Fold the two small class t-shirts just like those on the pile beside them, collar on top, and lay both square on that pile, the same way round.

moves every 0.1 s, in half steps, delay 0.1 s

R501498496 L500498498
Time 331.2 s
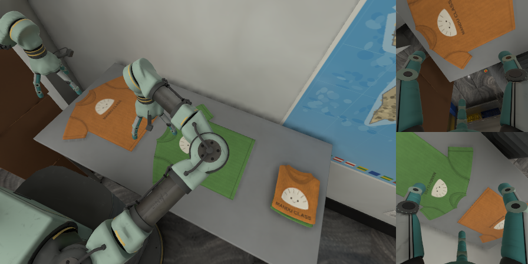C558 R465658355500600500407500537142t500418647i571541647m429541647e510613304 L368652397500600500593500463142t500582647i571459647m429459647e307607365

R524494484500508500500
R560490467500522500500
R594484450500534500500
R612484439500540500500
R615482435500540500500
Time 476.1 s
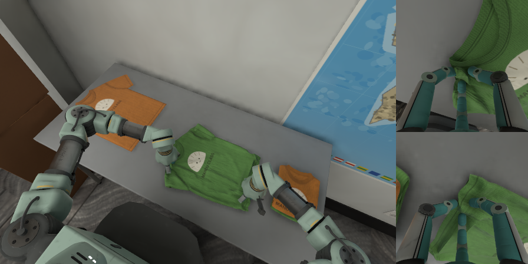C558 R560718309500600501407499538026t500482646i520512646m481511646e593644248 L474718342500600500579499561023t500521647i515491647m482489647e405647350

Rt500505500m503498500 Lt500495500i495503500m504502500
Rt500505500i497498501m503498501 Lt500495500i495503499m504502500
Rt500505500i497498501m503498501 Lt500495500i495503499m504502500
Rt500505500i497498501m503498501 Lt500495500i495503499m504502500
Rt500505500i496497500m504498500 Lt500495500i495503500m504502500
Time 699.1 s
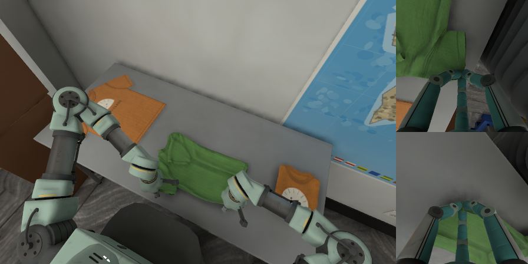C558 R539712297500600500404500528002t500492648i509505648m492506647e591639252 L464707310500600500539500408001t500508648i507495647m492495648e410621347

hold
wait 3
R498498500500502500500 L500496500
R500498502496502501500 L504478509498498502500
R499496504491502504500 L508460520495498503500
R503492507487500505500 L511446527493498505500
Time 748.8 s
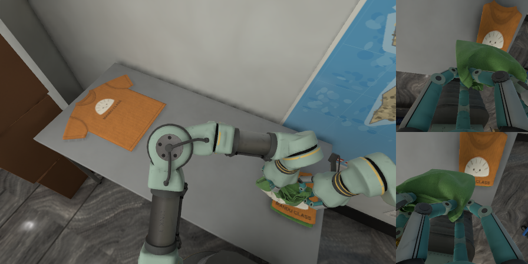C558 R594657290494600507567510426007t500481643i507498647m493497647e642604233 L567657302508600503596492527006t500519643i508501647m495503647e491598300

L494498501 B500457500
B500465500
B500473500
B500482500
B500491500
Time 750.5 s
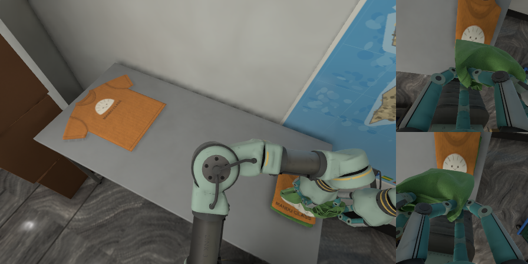C558 R614657281494600507567509426007t500481643i507498647m493497647e662604223 L587657292508600502596491527006t500519643i508501647m495503647e512598290

R496526491471502514500 L496526491471500513500
R498528491468500516500 L496528491469500514500
R498528489467500514500 L496528489466500516500
R496528487467500514500 L496526489467500514500
R496526487467500514500 L496528487467500514500
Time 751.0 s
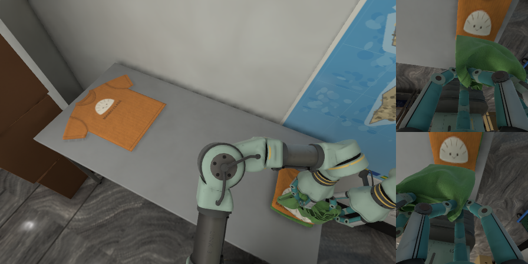C558 R613662279485598488566501425007t500481643i507499647m493497647e661608228 L586662291500599484596504528006t500519643i508501647m495503647e516603293

R496528489469500514500 L496528489469500514500
R498528491469498514500 L496528489469500514500
R496528491471498514500 L498526491471500514500
R498518491478500510500 L498518491478498510500
hold
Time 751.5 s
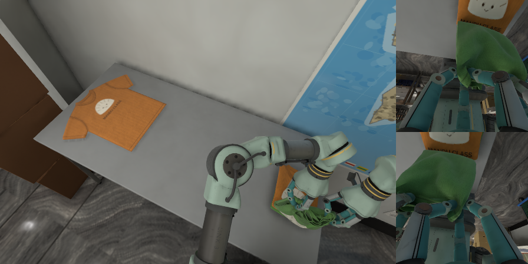C558 R613668277476591465567490426007t500481643i507499647m493497647e658614234 L585668288490591461595521525006t500519643i509501647m495503647e522610296

hold
hold
hold
hold
hold
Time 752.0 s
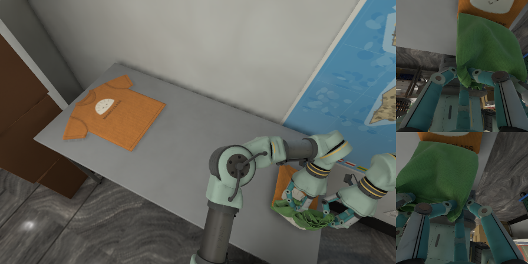C558 R612670276474588460567487427007t500481643i507499647m493497647e658616235 L585670287489589456594524524006t500519643i509501647m495503647e524612296

R493498486498500502500 L493498486498502502500
R487498475493498503500 L485498474493502503500
R483498464491498504500 L479498463491502504500
R483500464489500504500 L481500463489500504500
R487506473 L487506473491500502500
R493512484494500501500 L493512486493500503500
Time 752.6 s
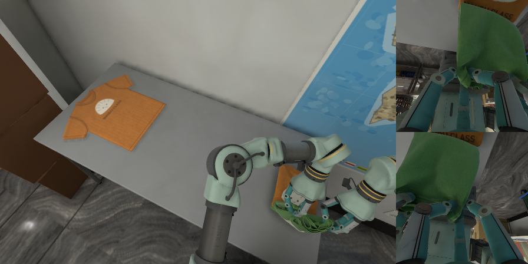C558 R610670271472586457568485428007t500481643i507499647m493497647e659617234 L583670283486587452594527522006t500519643i509501647m495503647e522613297

R497518493 L497516495
R500518500498500502500 L500518500498500502500
R506514511 L504514509
R510508522 L510510522
R514504531 L514504531
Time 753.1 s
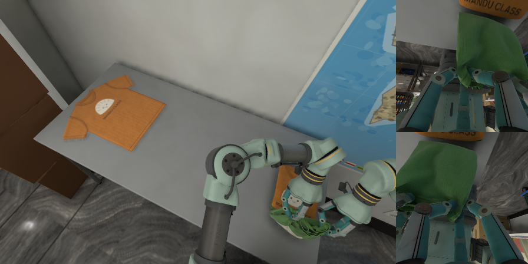C558 R610673270471584454567484428007t500481643i507499647m493497647e660619235 L582673282485585449593529521006t500519643i509501647m495503647e522615298

R515504536 L515502536
R515504536 L515502536
R515504536 L515504536
R515504536 L515506536
R515506536 L515506538
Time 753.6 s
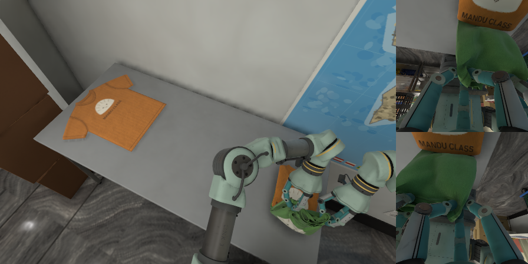C558 R613675278471584454567484428007t500481643i507499647m493497647e655620239 L585674289485585449593529521006t500519643i509501647m495503647e527617297

R515506536 L515506538
R515508536 L517506538
R515506538 L517508536
R515508538 L517508536
R515508536504500499500 L516510534504500499500
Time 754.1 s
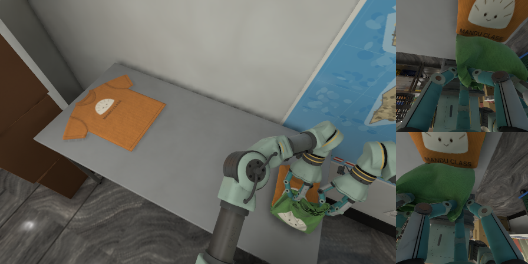C558 R616676286471584454567484428007t500481643i507499647m493497647e648622244 L589676298485585449593529521006t500519643i509501647m495503647e535619296

R514512533507500497500 L514512533507500497500
R514514531509500496500 L512514533509500496500
R512514531509498496500 L512514531509500496500
R514514529509500496500 L512514531509500496500
R513512527509500496500 L513512529509500496500
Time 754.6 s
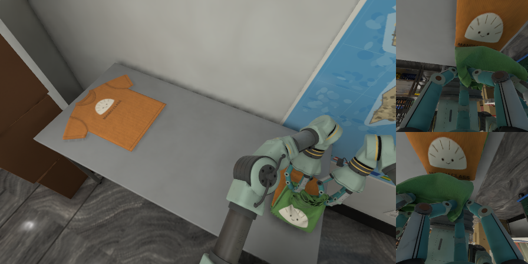C558 R620679295473586457567485427007t500481643i507499647m493497647e640625249 L593679306487587453594526522006t500519643i509501647m495503647e541622294

R509510518 L508508520507500497500
hold
hold
hold
hold
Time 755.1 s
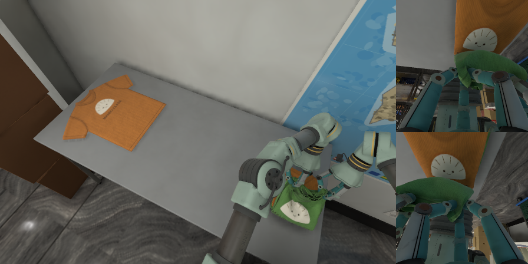C558 R622681300474588461567487427007t500481643i507499647m493497647e636628252 L595681311488589456594524523006t500519643i509501647m495503647e545624293

L499498496
hold
R498498489
hold
hold
R498498491
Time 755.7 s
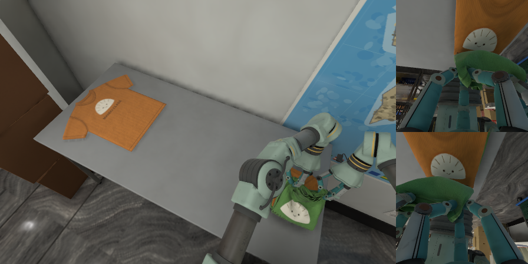C558 R622681299474588461567487427007t500481643i507499647m493497647e637627251 L595681311488589456594524523006t500519643i509501647m495503647e545624293

hold
hold
R501508504504500499500 L499508504504498499500
R507520516509500498500 L503518515509498498500
R511528525511500494500 L507528524513498496500
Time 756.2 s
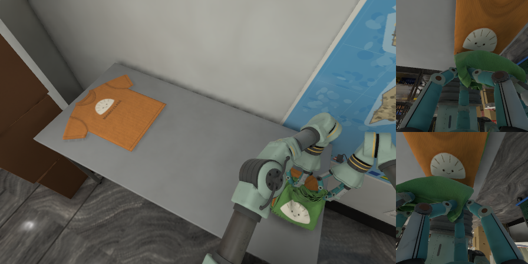C558 R622681299474588461567487427007t500481643i507499647m493497647e637627251 L595682311489589456594523523006t500519643i509501647m495503647e545625293

R513530527513500495500 L511530529513498495500
R513528527513500495500 L511530529513500495500
R513528525513500495500 L511528529513500495500
R510528522513500495500 L511528525513500495500
R510530520514500493500 L510528522513500495500
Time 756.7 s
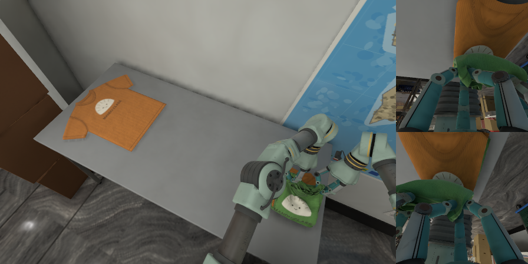C558 R625688306477592469567491426007t500481643i507499647m493497647e633633254 L597688318492593464595518526006t500519643i509501647m495503647e547629293

R511530518513500495500 L508528520513500495500
R511530518513500495500 L508528522513500495500
R511530518513500495500 L508530522514500493500
R509530518516500493500 L508530522514500493500
R511530516516500493500 L506530522514500493500
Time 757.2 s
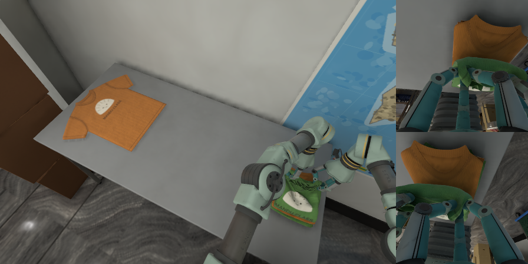C558 R627695312481596478566496425007t500481643i507499647m493497647e631637255 L600695324496596473596512527006t500519643i509501647m495503647e548633294

R511530516515500495500 L506532520513500495500
R511532516513500495500 L506532520513500495500
R509532516513500495500 L506532520513500495500
R506522509 L504520513511500496500
hold
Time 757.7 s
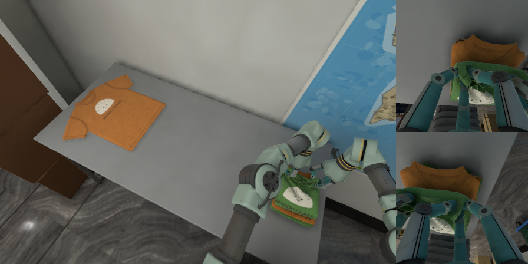C558 R630702318485598487566500425007t500481643i507499647m493497647e634640254 L602702329500598483596505528006t500519643i509501647m495503647e547636295

hold
hold
hold
hold
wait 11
R502500498505500497500 L501500504503500496500
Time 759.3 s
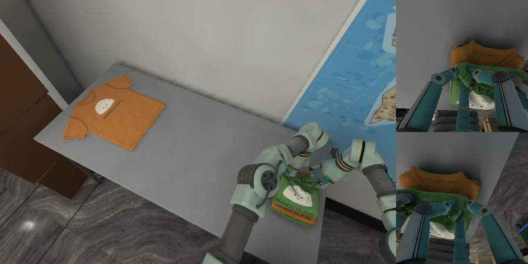C558 R631703319486598489566501425007t500481643i507499647m493497647e634641254 L602703330501599485596504528006t500519643i508501647m495503647e547637295

R505500503509500496500 L504502511507500495500
R509500508511500494500 L505502515509498494500
R508500510511500494500 L503500515511498496500
R508500510511500494500 L503500515511500496500
R508500510511500496500 L503500515511500496500
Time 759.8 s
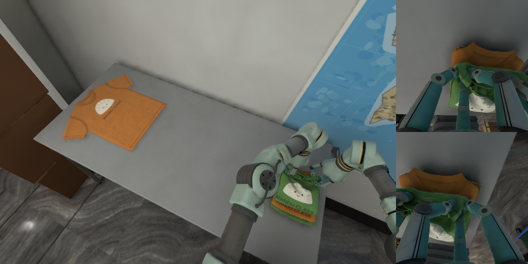C558 R632704321489599495566504425007t500481643i507498647m493497647e637640253 L604704333504599490596499529006t500519643i508501647m495503647e546637296

R505500505509500498500 L502500511
R504500501
L498498500502500498500
hold
L496498497
